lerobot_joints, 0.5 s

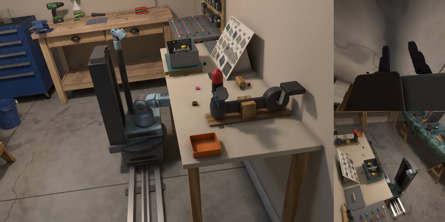R joints 12 80 9 75 -29 25 3, 651 -71 85, 8 0 -100, 1 -100 0, 36. Torso joints 8. Base. Camera 224 -1818 1539, 1 85 -52, 99 -8 -11
{"j1.pos": 12.4, "j2.pos": 80.3, "j3.pos": 9.2, "j4.pos": 74.9, "j5.pos": -28.7, "j6.pos": 24.9, "j7.pos": 2.7, "grip.pos": 50, "t1.pos": 8.4, "forward.pos": 0.0, "left.pos": 0.0, "turn_left.pos": 0.0}

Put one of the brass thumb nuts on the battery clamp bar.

{"j1.pos": 12.5, "j2.pos": 80.3, "j3.pos": 9.2, "j4.pos": 74.9, "j5.pos": -28.8, "j6.pos": 24.9, "j7.pos": 2.7, "grip.pos": 50, "t1.pos": 8.4, "forward.pos": -0.8, "left.pos": 87.7, "turn_left.pos": 0.0}
